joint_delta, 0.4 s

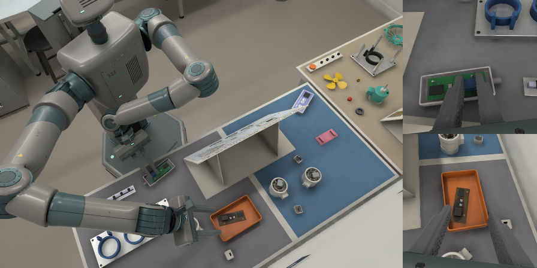R joints -54 135 45 92 -48 37 -27, 743 -254 129, 42 48 -77, 75 -66 0, 60. L joints 102 -19 -99 115 -120 96 123, 435 -231 30, 64 -14 -75, -22 -98 0, 19. Torso joints 526. Base. Camera 848 -401 1029, -32 37 -87, 80 60 -4

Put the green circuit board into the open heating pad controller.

L499497498500497504508514 B500500500
